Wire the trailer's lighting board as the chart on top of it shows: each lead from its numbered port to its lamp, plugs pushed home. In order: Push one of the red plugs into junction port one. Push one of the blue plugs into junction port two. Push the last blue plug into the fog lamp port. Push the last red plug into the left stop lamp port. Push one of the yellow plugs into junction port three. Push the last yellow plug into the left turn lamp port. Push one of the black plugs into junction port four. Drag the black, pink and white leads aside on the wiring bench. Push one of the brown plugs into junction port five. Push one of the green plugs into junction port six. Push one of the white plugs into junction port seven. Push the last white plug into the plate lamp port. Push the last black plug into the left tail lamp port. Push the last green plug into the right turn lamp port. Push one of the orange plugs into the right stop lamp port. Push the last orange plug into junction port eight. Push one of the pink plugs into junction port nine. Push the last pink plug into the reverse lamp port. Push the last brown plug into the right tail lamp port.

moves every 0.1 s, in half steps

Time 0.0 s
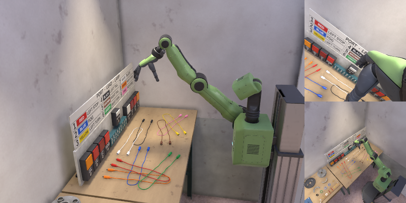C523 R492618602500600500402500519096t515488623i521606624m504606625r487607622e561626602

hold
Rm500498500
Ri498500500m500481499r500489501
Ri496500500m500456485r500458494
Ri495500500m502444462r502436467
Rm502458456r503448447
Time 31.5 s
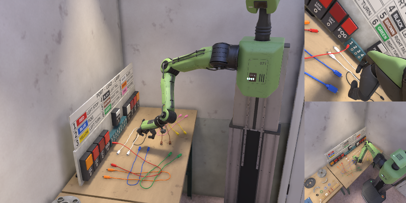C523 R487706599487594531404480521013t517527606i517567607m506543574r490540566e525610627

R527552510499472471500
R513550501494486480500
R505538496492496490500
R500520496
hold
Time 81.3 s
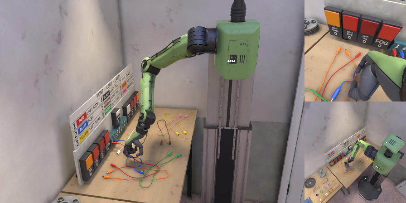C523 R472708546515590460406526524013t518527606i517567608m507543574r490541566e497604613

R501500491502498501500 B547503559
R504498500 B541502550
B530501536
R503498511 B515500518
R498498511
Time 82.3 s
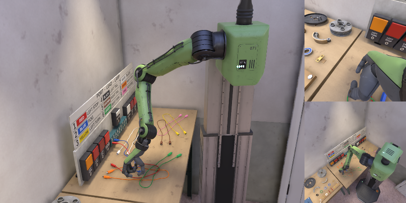C523 R476708512520591463404525511013t518527606i517567608m507543574r490541566e491604578

hold
hold
hold
R497504508503482499500
R494508520504460498500
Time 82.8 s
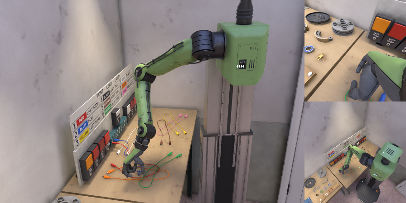C523 R476709514524591466403526502013t518527606i517567608m507543574r490541566e491603578

R490510531503444495500
R490508539501434494500
R490506543499428494500
R490502546493428496500
R492496550487430499500
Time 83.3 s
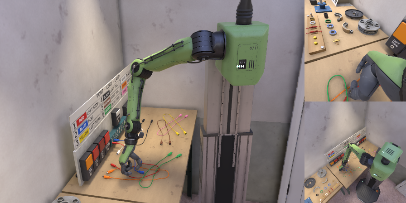C523 R474710526543589486423528443013t518527606i517567608m507543574r490541566e487597578

R494492555480430502500
R496492559472434506500
R501494559468442510500
R507506549471456517500
R511520535478474519500
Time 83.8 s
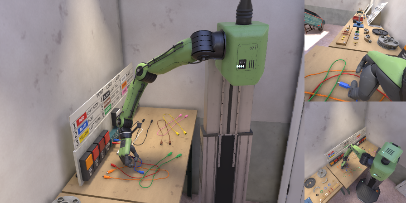C523 R473711541539591487462503408013t518527606i517567608m507543574r490541566e492603581

R512530515488490516500
R509530501496502510500
R504518498501504506500
R500506500
hold
R501500498
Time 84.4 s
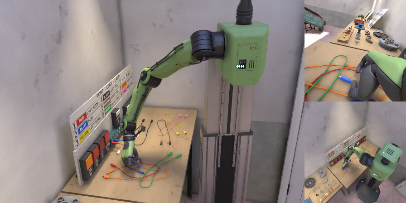C523 R474716542533593484462498407013t518527606i517567608m507543574r490541566e498609582

Rt500503500i500497500
R509506496t500504499i500497499m500500499r500500499
R519512493499500502500t500502500i500498500m500501500r500499500
R525518490499502502500t500503499i500497499m500500499r500500499
R526524488500502504500t500500501i500500501m500500501r500500501
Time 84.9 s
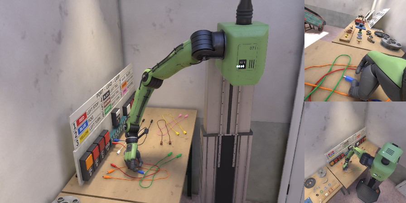C523 R479719540532593484461497408007t518531606i518563607m507543574r490540565e500611582

R516526493501504506500t500502499i500497499m500500499r500500499
R506524499501506506500t500499501i500501501m500500501r500500501
R500520500t500499500
R500514500501504503500
hold
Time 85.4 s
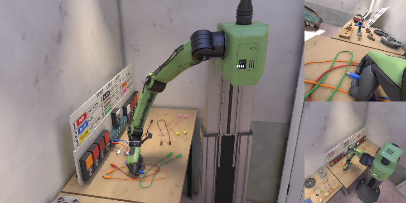C523 R480724540528595483458496409008t518530606i518564608m507543574r490540566e504616581

hold
R500504500t499504501i500495500
R500506500502500501500t500504501
Ri501495500
Rt499503501i501495500
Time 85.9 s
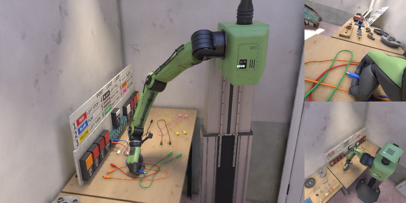C523 R480724540527595484458497409003t518533606i518560608m507543574r490540566e504616582

Rt499498500i500499499
Rt499502499i500496498m500500499r500500499
Rt500506498i501494497m500500497r500500497
Rt500508498i502492497
R501498498498498499500m500500497r500500497
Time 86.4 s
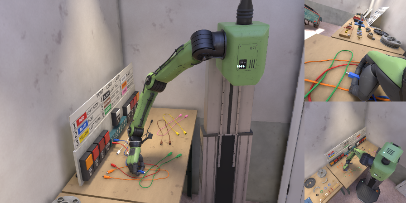C523 R480724540527595484458497409002t519534605i519557607m507543572r490540564e504616582

R501490498498498496500t500507498m500500497r500500497
R499480497498496496500i501492496m500500497
R498472499497492493500t500505498i500494497m500500497r500500497
R502466501495492492500t500503499i500496498m500500497r500500497
R502464501495492492500m500500497
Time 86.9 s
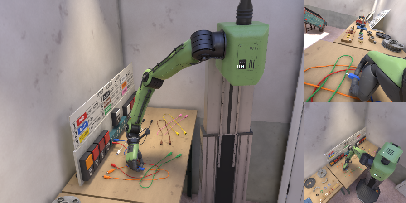C523 R480718540533593483463497407001t518534606i519557608m507543567r490540559e500611583

R500470500497492493500r500501498
R501476498499494494500m500501498
R502486501
R500494500498498499500
hold
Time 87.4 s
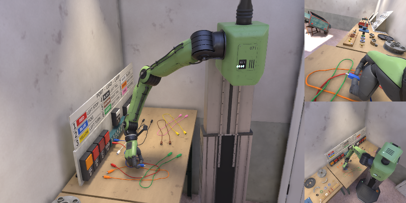C523 R480714540537591484467496406002t518534607i519557608m507544565r490541558e497607583

hold
R499482478503498495500t500504498i500496498m500500501r500501500
R494462456508496491500t501508496i501493496
R491448435514494490500t501511494i502490494m500500499
R492442419518492490500t501514492i502487492r500501499
